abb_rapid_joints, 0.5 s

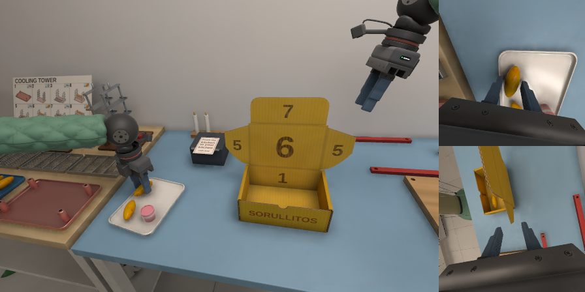R joints 99 47 -94 82 114 -89 -58, 877 -296 1071, -15 30 -94, 99 7 -13, 40. L joints 82 55 -96 108 81 -79 37, 730 293 827, 0 0 -100, -29 -96 0, 38. Torso joints 645. Camera 304 -144 1310, 78 30 -55, 30 -95 -9
T_ROB_R: MoveAbsJ [98.5,46.8,-94.4,81.5,114.4,-89.1,-58.0], vmax, fine, tool0;
T_ROB_R: g_MoveTo 40.4;
T_ROB_L: MoveAbsJ [81.5,55.5,-95.9,108.5,80.6,-79.2,37.3], vmax, fine, tool0;
T_ROB_L: g_MoveTo 38.0;
Set_torso [644.5];

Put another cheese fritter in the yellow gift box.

T_ROB_L: MoveAbsJ [81.4,55.4,-96.0,108.3,80.6,-79.1,37.2], vmax, fine, tool0;
T_ROB_L: g_MoveTo 30.4;
